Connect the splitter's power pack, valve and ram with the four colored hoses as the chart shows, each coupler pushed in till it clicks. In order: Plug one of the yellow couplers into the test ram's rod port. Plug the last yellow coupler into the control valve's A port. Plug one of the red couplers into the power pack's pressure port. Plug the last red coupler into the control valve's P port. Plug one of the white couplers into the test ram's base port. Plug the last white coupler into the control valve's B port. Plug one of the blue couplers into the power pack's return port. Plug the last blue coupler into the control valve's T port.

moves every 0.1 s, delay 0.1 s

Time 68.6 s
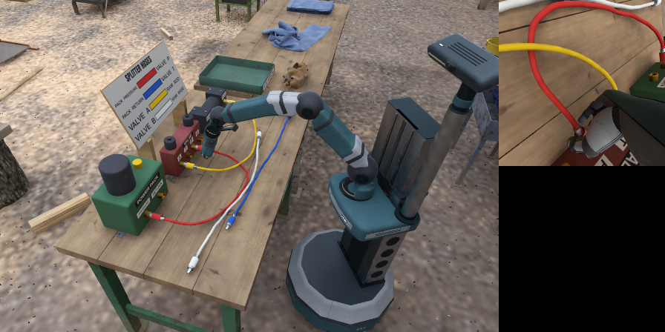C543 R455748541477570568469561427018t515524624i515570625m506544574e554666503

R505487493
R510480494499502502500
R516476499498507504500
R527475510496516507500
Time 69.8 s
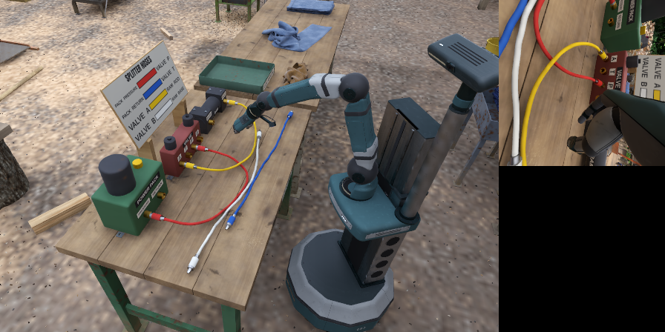C543 R497735563502578562408525471017t515524624i515570625m506544574e588646500

R541525530494526516500
R532525523495521513500
R522521517497515509500
R514514511498509506500
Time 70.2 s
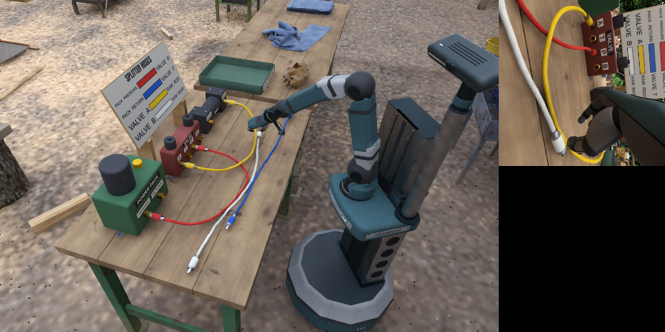C543 R512745573505584554400504504017t515524624i515570625m506544574e593645501

R507508506499504503500
R503503502500502501500
hold
hold
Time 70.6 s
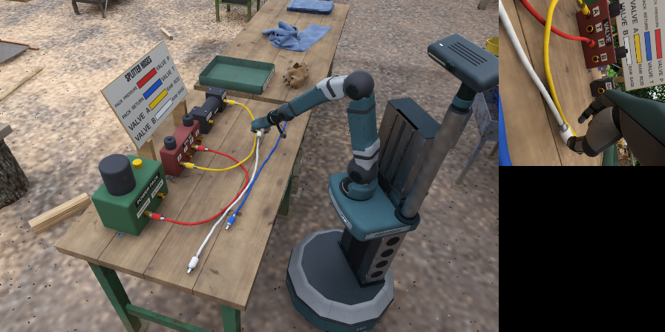C543 R515748575505585553401500510017t515524624i515570625m506544574e593646503

hold
R500505508
R499509515501502500500
R499512520500503500500
R500512519500503500500
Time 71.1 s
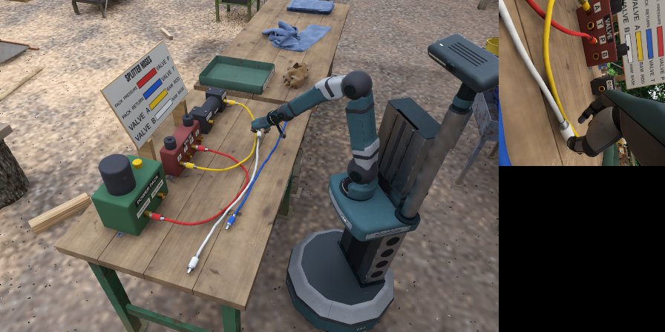C543 R515751579506584553401500512017t515524624i515570625m506544574e589647506

R500513513
R501514506
R503510498
R506504492
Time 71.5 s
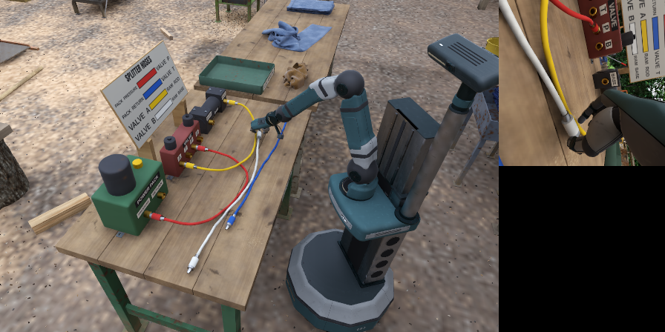C543 R515756583508584553401500514017t515524624i515570625m506544574e587649510

R507501489500499500500
R506501488
R505501488500499500500
R505502488500499500500i501498500
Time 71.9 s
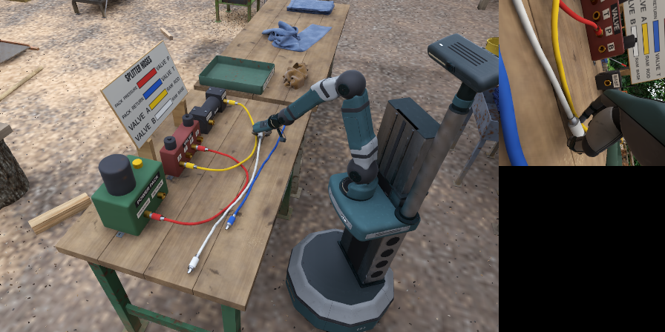C543 R517757580507584553401500513018t515524624i515571626m506544574e588648508

R503503489500498500500i501497500
R500505491i500498500
R498503495i500499500
hold
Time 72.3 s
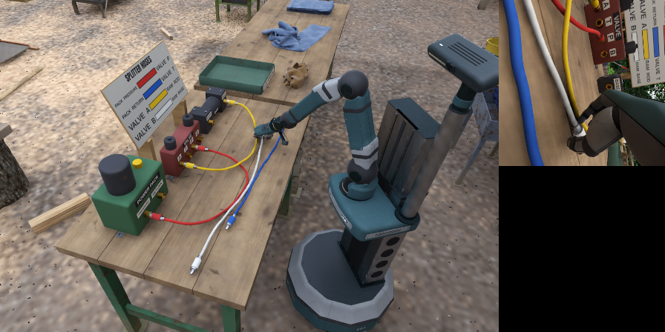C543 R518758575506584554401499511017t515524624i515569626m506544574e589647506

Ri501501500
R500502499
R500502499500499499500t500505500i501495500
R499502499503497499500
R498502498505495499500
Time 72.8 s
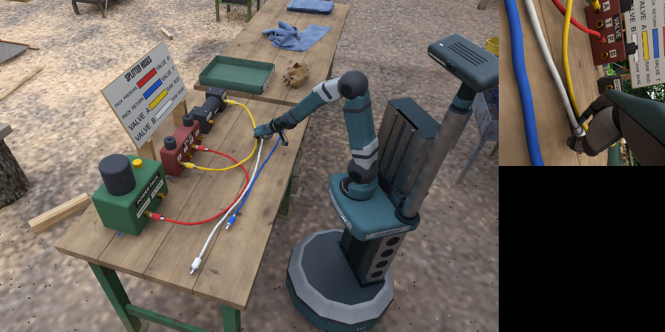C543 R518758575505584555401499510015t515526624i515568626m506544574e589647506

Rt500504500i501493500
Rt500504500i501494500
R500502500t500504500i501493500
Rt500504500i501493500
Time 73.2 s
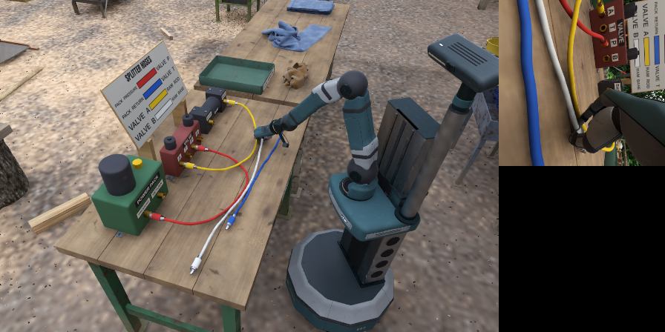C543 R517758574504581558400500507006t515531624i516561626m506544574e589647506

Rt500504500i501493500
Rt501510497i502488496m500500499
Rt502522491i504477489m500500497
Rt504531485i506470482
